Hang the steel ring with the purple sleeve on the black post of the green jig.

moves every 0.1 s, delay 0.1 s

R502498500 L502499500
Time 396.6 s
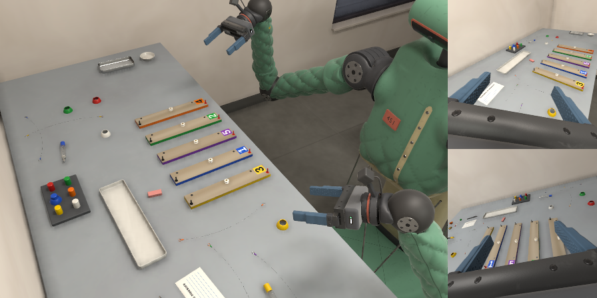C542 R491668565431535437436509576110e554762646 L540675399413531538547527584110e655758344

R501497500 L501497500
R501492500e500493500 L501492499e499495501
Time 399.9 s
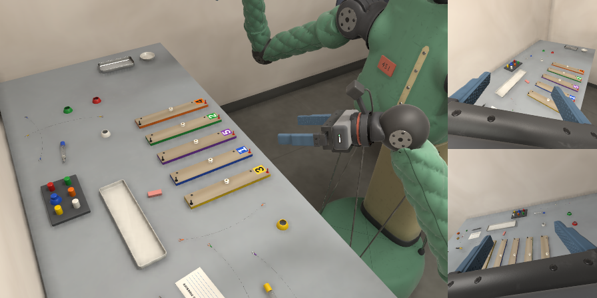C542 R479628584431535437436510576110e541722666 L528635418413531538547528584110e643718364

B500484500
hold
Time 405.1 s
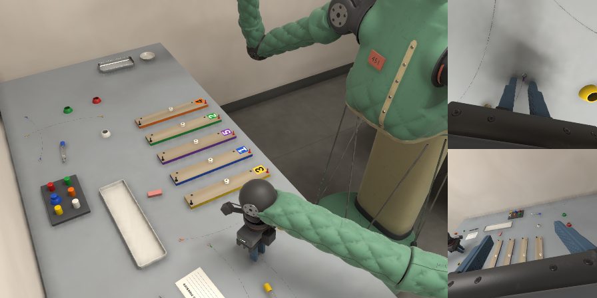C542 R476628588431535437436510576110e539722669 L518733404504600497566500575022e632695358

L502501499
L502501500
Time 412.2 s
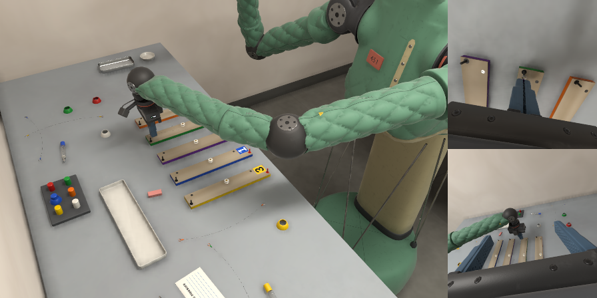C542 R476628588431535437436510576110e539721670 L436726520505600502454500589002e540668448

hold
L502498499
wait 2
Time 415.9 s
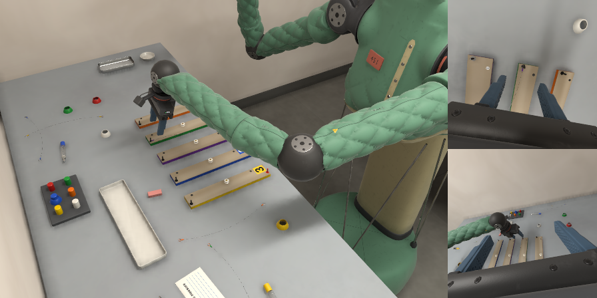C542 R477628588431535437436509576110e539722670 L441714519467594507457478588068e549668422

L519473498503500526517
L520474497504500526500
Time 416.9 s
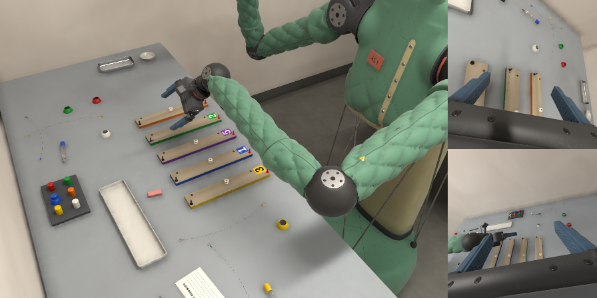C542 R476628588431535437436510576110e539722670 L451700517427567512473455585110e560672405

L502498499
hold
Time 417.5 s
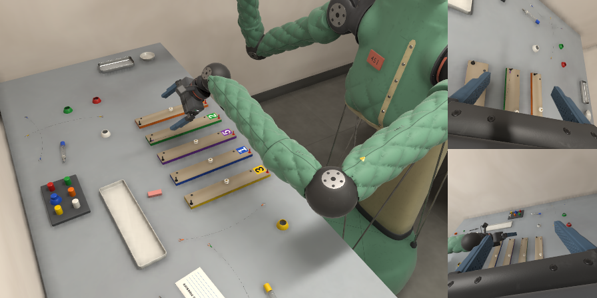C542 R476628588431535437436510576110e539722670 L451700517427567512473455585110e560672405

hold
hold
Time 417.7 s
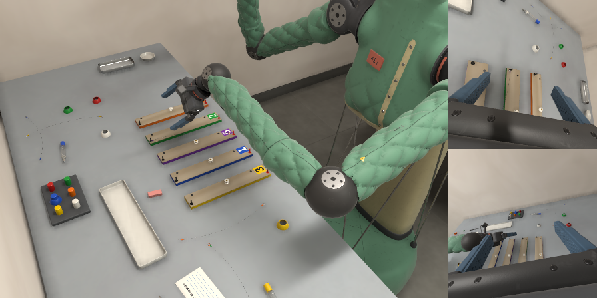C542 R476628588431535437436510576110e539722670 L451700517427567512473455585110e560672405

done
